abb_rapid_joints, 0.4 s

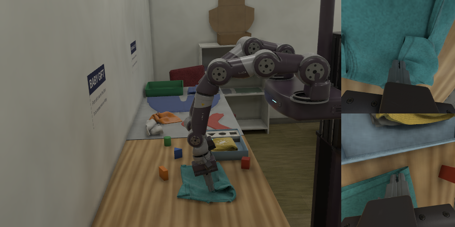R joints -14 74 36 47 0 48 101, 383 -110 24, -42 -11 -90, -91 -3 42, 3. L joints -8 82 5 81 0 27 -80, 417 139 29, -24 3 -97, -97 -3 24, 1. Torso joints 831. Base. Camera 528 1400 734, 3 -96 -29, -100 -1 -5
T_ROB_R: MoveAbsJ [-13.9,73.7,36.1,47.5,-0.4,48.1,100.9], vmax, fine, tool0;
T_ROB_R: g_MoveTo 3.4;
T_ROB_L: MoveAbsJ [-8.0,81.6,4.7,80.8,-0.2,26.7,-80.3], vmax, fine, tool0;
T_ROB_L: g_MoveTo 1.0;
Set_torso [831.0];
Set_base [0.0,0.0,0.0];

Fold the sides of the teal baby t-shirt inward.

T_ROB_R: MoveAbsJ [-13.9,74.1,35.8,47.1,-0.4,48.3,100.9], vmax, fine, tool0;
T_ROB_R: g_MoveTo 6.3;
T_ROB_L: MoveAbsJ [-8.0,81.5,4.7,80.6,-0.2,26.9,-80.3], vmax, fine, tool0;
T_ROB_L: g_MoveTo 0.0;
Set_base [0.2,0.0,0.0];
